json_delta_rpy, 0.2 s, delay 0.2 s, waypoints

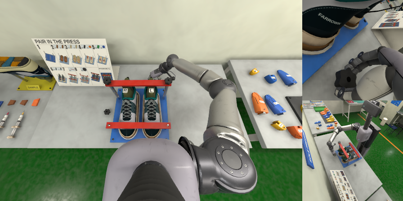R 525 -26 839, 0 0 -100, -8 100 0, 30, tips 13 17 104, 20 59 106, 5 59 105, -9 34 53. Base. Head 0 66. Camera 111 -2 1441, 41 0 -91, 0 -100 0

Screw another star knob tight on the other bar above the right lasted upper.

{"arm": {"position": {"x": -10.0, "y": 10.0, "z": 120.0}, "rotation": {"roll": 0.1, "pitch": 0.0, "yaw": 11.5}, "grip": 0.19, "thumb": {"thumb_x": 2.0, "thumb_y": 21.0, "thumb_z": -5.0}, "index": {"index_x": -1.2, "index_y": -11.1, "index_z": -3.2}, "middle": {"middle_x": -0.1, "middle_y": -11.0, "middle_z": -4.0}, "ring": {"ring_x": 0.0, "ring_y": 0.0, "ring_z": -1.4}}, "base": {"forward": 0.1, "left": -0.3, "turn_left": 0.0}, "head": {"pan": 1.0, "tilt": -0.6}}
